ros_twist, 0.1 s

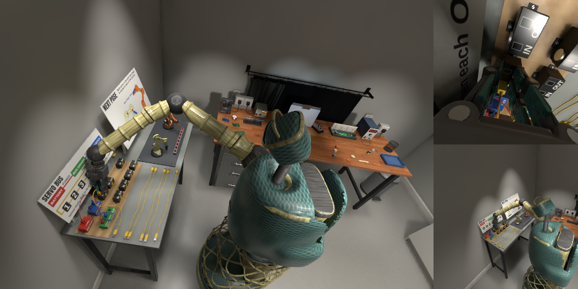R 898 -140 58, 2 27 -96, -100 8 1, 21. Base. Camera 402 508 1140, -10 -71 -70, -99 0 15

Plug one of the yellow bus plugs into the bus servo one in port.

twist: {linear: {x: 0.000, y: 0.000, z: 0.000}, angular: {x: 0.00, y: 0.00, z: 0.00}}
gripper: {position: 0.028}
cmd_vel: {linear: {x: 0.000, y: 0.000}, angular: {z: 0.00}}
